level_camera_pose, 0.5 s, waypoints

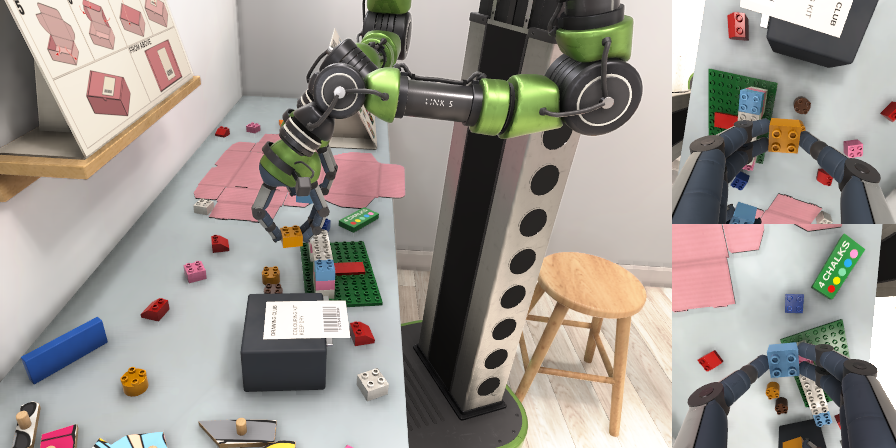R -42 411 832, 0 100 0, 99 0 -12, 28, tips 0 -23 145, 12 22 146, -12 22 146. L -57 408 674, 0 100 0, -97 0 -23, 28, tips 0 23 145, 12 -22 146, -12 -22 146. Base. Camera 1281, 2 50 86, 100 -3 0
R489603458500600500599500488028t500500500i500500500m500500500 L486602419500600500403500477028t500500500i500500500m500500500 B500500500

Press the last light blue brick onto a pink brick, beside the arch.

R495606448501600500599499512010t500529487i500477491m500477491 L486602419500600500403500477012t500493498i500505499m500505499
